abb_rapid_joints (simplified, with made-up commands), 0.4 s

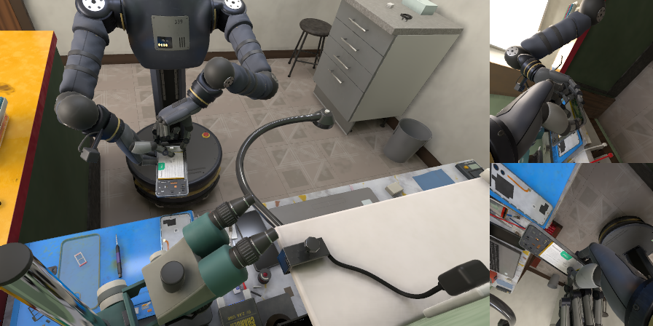R joints 55 19 -20 80 77 -103 132, 609 -79 891, 7 99 -14, -4 -14 -99, 1, tips 18 54 119, 22 69 128, 4 71 126, -11 72 120, -30 65 111. L joints 69 9 -48 82 73 -79 -45, 584 -70 892, 34 -11 -93, 13 99 -7, 25, tips 15 -23 124, 21 -82 125, 6 -44 74, -10 -40 66, -21 -39 60. Torso joints 516. Camera 1109 -124 1427, -59 31 -74, 31 94 14
T_ROB_R: MoveAbsJ [54.9,19.3,-19.9,79.9,77.2,-102.8,132.5], v10, fine, tool0;
T_ROB_R: g_MoveTo 1.2;
T_ROB_R: Set_thumb [17.6,53.9,118.5];
T_ROB_R: Set_index [21.8,69.0,128.4];
T_ROB_R: Set_middle [4.3,71.3,126.1];
T_ROB_R: Set_ring [-11.2,71.7,120.5];
T_ROB_R: Set_little [-30.2,64.6,111.2];
T_ROB_L: MoveAbsJ [69.5,9.5,-47.7,82.4,72.8,-79.0,-45.1], v10, fine, tool0;
T_ROB_L: g_MoveTo 25.1;
T_ROB_L: Set_thumb [14.5,-22.6,124.2];
T_ROB_L: Set_index [21.3,-81.7,125.4];
T_ROB_L: Set_middle [6.2,-43.7,74.2];
T_ROB_L: Set_ring [-9.6,-40.3,66.1];
T_ROB_L: Set_little [-21.2,-38.9,60.0];
Set_torso [516.2];

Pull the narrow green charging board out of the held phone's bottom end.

T_ROB_R: MoveAbsJ [54.9,19.3,-19.9,79.9,77.3,-102.8,132.6], v10, fine, tool0;
T_ROB_R: g_MoveTo 0.0;
T_ROB_R: Set_thumb [20.2,72.3,106.7];
T_ROB_R: Set_index [20.4,46.5,122.2];
T_ROB_R: Set_middle [3.7,64.7,123.6];
T_ROB_R: Set_ring [-12.6,58.5,121.3];
T_ROB_R: Set_little [-30.3,64.2,110.5];
T_ROB_L: MoveAbsJ [69.3,9.6,-47.7,82.6,72.8,-79.0,-45.1], v10, fine, tool0;
T_ROB_L: g_MoveTo 22.8;
T_ROB_L: Set_thumb [16.6,-25.1,125.2];
T_ROB_L: Set_index [20.5,-76.2,125.3];
T_ROB_L: Set_middle [6.2,-43.3,74.2];
T_ROB_L: Set_ring [-10.1,-40.3,66.2];
T_ROB_L: Set_little [-20.6,-38.9,60.0];
